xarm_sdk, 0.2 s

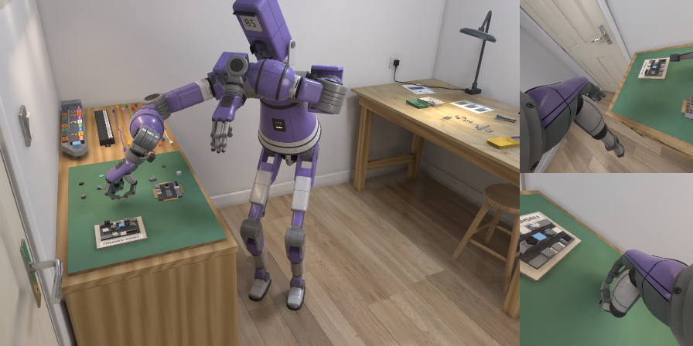R 626 -370 35, 1 1 -100, 65 -76 0, 4, tips 18 33 106, 19 59 108, 7 45 63, -10 42 56. L 532 -39 250, 0 0 -100, -100 0 0, 96, tips 15 12 123, 21 -106 124, 4 -106 125, -13 -107 122. Base. Camera 1662 457 766, -84 -28 -46, -31 95 0
right.set_servo_cartesian([625.7, -370.4, 34.6, 179.9, -0.8, 40.9])
right.set_gripper_position(39)
right.move_thumb(17.7, 32.9, 106.5)
right.move_index(18.9, 59.3, 107.6)
right.move_middle(6.7, 45.1, 62.5)
right.move_ring(-9.8, 42.1, 55.8)
left.set_servo_cartesian([532.3, -38.8, 250.0, 180.0, 0.0, -90.0])
left.set_gripper_position(850)
left.move_thumb(15.1, 12.0, 123.1)
left.move_index(21.1, -105.7, 124.2)
left.move_middle(4.0, -106.3, 125.3)
left.move_ring(-12.5, -106.9, 121.6)
base.move(0.0, 0.0, 0.0)

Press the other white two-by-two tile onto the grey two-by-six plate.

right.set_servo_cartesian([590.0, -326.0, 34.4, 180.2, -0.9, 39.5])
right.set_gripper_position(0)
right.move_thumb(17.9, 37.7, 104.1)
right.move_index(19.1, 55.0, 105.2)
right.move_ring(-9.7, 41.7, 56.5)
left.set_servo_cartesian([532.2, -38.7, 250.0, 180.0, -0.1, -90.0])
